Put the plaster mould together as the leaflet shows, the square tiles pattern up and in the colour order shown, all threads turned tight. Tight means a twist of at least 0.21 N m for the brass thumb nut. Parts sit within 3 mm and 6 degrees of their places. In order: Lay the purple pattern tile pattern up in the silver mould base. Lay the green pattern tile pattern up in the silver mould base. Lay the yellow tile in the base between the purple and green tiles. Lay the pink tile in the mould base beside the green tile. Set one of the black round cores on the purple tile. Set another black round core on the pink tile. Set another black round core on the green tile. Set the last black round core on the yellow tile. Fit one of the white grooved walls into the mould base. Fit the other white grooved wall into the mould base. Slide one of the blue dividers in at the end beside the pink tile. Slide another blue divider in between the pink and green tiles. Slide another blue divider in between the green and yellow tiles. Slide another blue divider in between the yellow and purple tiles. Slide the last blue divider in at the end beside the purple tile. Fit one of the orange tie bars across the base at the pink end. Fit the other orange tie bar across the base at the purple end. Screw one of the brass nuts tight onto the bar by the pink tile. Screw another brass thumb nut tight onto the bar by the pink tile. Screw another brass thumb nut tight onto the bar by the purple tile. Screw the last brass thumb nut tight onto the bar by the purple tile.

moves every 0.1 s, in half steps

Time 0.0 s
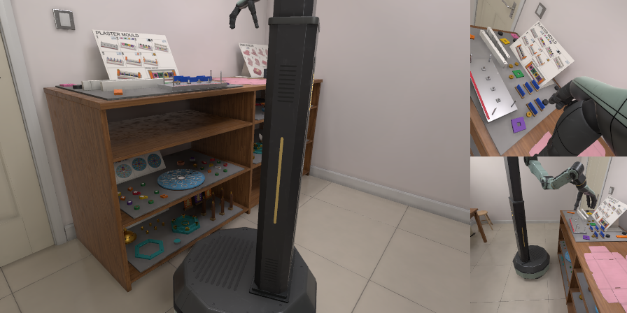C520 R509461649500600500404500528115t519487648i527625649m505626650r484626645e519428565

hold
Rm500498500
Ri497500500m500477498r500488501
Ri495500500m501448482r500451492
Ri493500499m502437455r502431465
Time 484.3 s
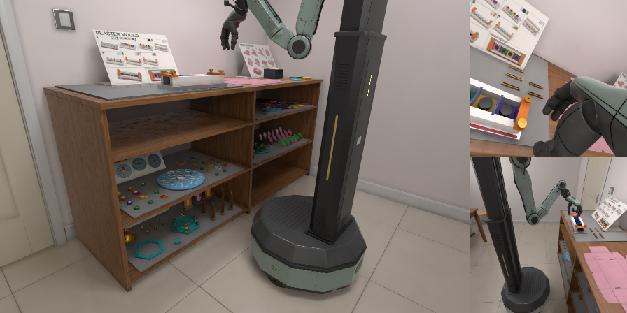C520 R492487619499600501452499588050t520522649i531590650m509591650r486549580e570489575

R513478494
R506488497
hold
hold
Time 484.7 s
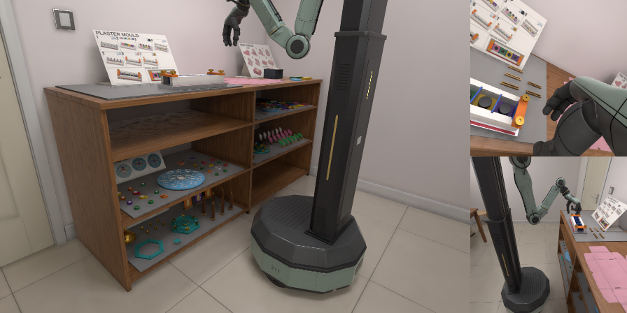C520 R494483618499600500452499588050t520522649i531590650m509591650r486549580e569489575

hold
hold
hold
hold
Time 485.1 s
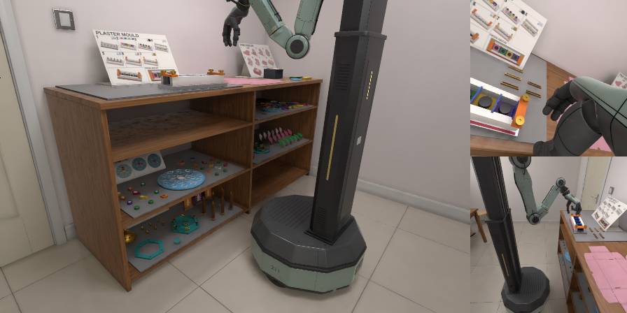C520 R494484618500600500452499588050t520522649i531590650m509591650r486549580e569489575

hold
hold
hold
hold
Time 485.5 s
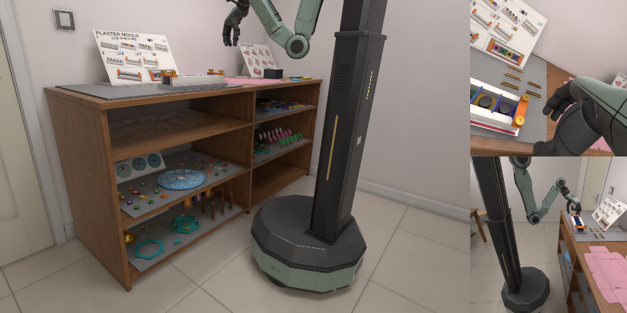C520 R494484618500600500452500588050t520522649i531590650m509591650r486549580e569489575

done
